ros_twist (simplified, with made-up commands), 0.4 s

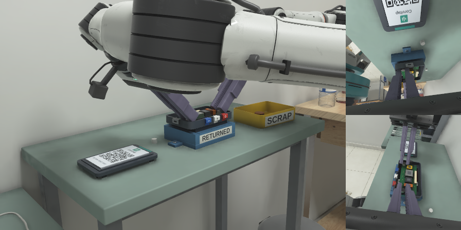R 449 18 67, 19 68 -71, 96 -27 0, 11. L 471 120 67, -19 -68 -71, 96 -27 0, 11. Base. Camera 97 722 257, 55 -80 -26, -83 -56 -3

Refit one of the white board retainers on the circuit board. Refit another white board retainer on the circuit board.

right_twist: {linear: {x: 0.000, y: 0.000, z: 0.004}, angular: {x: 0.00, y: 0.00, z: 0.00}}
right_gripper: {position: 0.000}
left_twist: {linear: {x: 0.000, y: 0.000, z: -0.004}, angular: {x: 0.00, y: 0.00, z: 0.00}}
left_gripper: {position: 0.000}
cmd_vel: {linear: {x: 0.000, y: 0.000}, angular: {z: 0.000}}
